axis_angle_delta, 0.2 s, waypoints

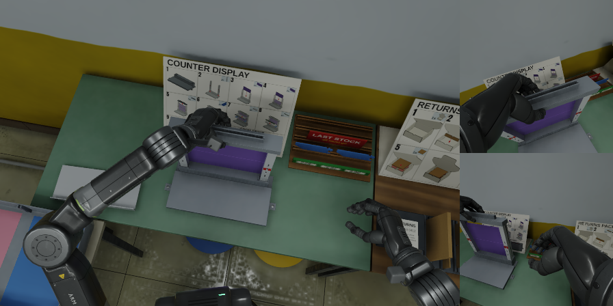R 391 -338 325, 35 56 -75, 93 -25 25, 18, tips 15 30 124, 21 64 126, 3 64 125, -12 65 122, -28 67 110. L 610 -37 321, 0 -46 -89, -98 18 -9, 38, tips 15 -23 125, 21 -76 126, 4 -75 126, -12 -84 122, -28 -86 109. Base. Camera 224 -32 1163, 37 -2 -93, -2 -100 2

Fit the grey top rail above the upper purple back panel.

right position: 0.0 0.0 0.0; gripper: 1.9; thumb: 0.0 0.0 0.0; index: 0.0 0.0 0.0; middle: 0.0 0.1 0.0; ring: 0.0 0.1 0.0; little: 0.0 0.1 0.0
left position: 0.0 0.0 -0.9; rotation: -0.85 -0.16 -0.49 0.1; gripper: 2.4; thumb: 0.2 -2.6 -0.7; index: 0.0 0.9 -0.1; middle: 0.0 1.4 -0.5; ring: 0.0 0.1 0.0; little: 0.0 0.0 0.0
base: 0.0 0.0 0.0
